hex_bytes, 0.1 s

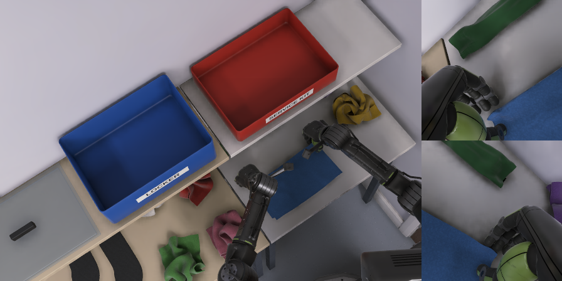R 167 1908 733, 8 99 -12, -54 14 83, 26, tips 15 26 124, 21 67 125, 4 68 125, -12 68 122, -28 70 109. L -33 1909 599, 8 99 -12, 55 -15 -83, 26, tips 15 -26 124, 21 -67 125, 4 -68 125, -13 -68 122, -28 -70 109. Base. Camera 1932, -9 92 37, 100 10 0

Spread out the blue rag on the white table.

7ED7F67C27D87FD7F2AF18008008008008008008008008008008008008008008007EA8057C3828802801ADE800800800800800800800800800800800800800800800800800800
